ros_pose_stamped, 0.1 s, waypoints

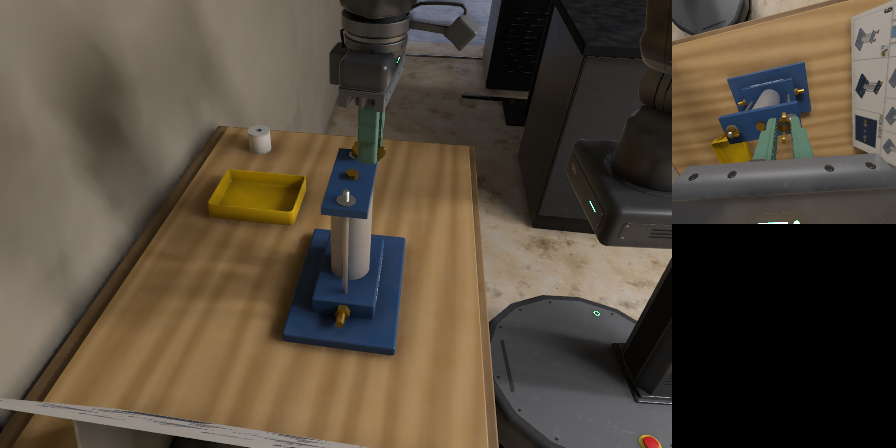R 593 351 1098, 0 0 -100, 21 98 0, 16. Base. Camera 592 883 1408, 6 -78 -62, -100 -8 0
pose: {position: {x: 0.5930, y: 0.3515, z: 1.0979}, orientation: {x: 0.103, y: 0.995, z: 0.000, w: 0.001}}
gripper: {position: 0.0157}
base: {forward: 0.0000, left: 0.0000, turn_left: 0.000}

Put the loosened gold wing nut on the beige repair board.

pose: {position: {x: 0.5412, y: 0.3363, z: 1.0774}, orientation: {x: 0.250, y: 0.968, z: -0.001, w: 0.001}}
gripper: {position: 0.0009}
base: {forward: 0.0004, left: 0.0004, turn_left: 0.000}
